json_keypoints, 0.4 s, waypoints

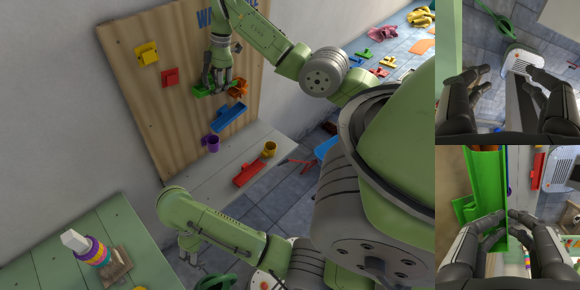R 605 -9 1103, 3 17 -99, -100 1 -3, 1, tips 19 -9 146, 18 8 147, -18 8 146, -18 -9 147. L 308 304 847, -16 -8 -98, 33 -94 2, 60, tips 19 38 146, 18 -38 146, -18 -38 146, -18 38 147. Base. Camera 101 379 1559, 52 -39 -76, -65 -76 -5
{"right": {"points": [600.8, -29.2, 1221.2, 614.9, -9.1, 1103.3, 594.3, -8.9, 1102.6], "thumb": [18.5, -9.1, 146.0], "index": [18.4, 7.5, 146.7], "middle": [-18.4, 7.9, 146.0], "ring": [-18.4, -8.7, 146.6]}, "left": {"points": [326.8, 313.1, 964.8, 320.8, 265.9, 847.6, 294.3, 341.2, 845.9], "thumb": [18.7, 38.2, 146.3], "index": [18.4, -37.7, 146.1], "middle": [-18.4, -38.0, 146.4], "ring": [-18.4, 37.5, 146.7]}, "base": [0.0, 0.0, 0.000]}

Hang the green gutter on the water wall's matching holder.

{"right": {"points": [600.3, -30.6, 1231.1, 620.9, -10.7, 1113.4, 586.6, -10.4, 1112.4], "thumb": [18.5, -15.6, 146.3], "index": [18.4, 14.9, 146.2], "middle": [-18.4, 13.8, 146.0], "ring": [-18.4, -15.2, 145.9]}, "left": {"points": [327.6, 313.2, 964.6, 321.5, 265.9, 847.4, 294.9, 341.6, 845.7], "thumb": [18.7, 37.5, 146.3], "index": [18.4, -38.0, 146.1], "middle": [-18.4, -38.3, 146.4], "ring": [-18.4, 37.3, 146.7]}, "base": [-0.1, -0.1, 0.000]}
